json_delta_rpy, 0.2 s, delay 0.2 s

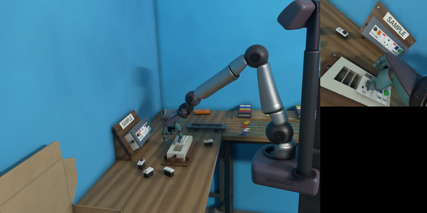R 550 87 870, -2 0 -100, 97 24 -2, 36, tips 16 12 125, 15 81 125, 6 44 74, -10 40 66, -21 39 59. Base. Camera -152 1365 1465, 49 -83 -28, -87 -49 -7

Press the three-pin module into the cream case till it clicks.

{"arm": {"position": {"x": -0.8, "y": 35.2, "z": 15.7}, "rotation": {"roll": 0.1, "pitch": 0.0, "yaw": 7.4}, "grip": 0.38, "thumb": {"thumb_x": -0.2, "thumb_y": -3.4, "thumb_z": -0.3}, "index": {"index_x": 1.0, "index_y": 1.8, "index_z": 0.0}}}
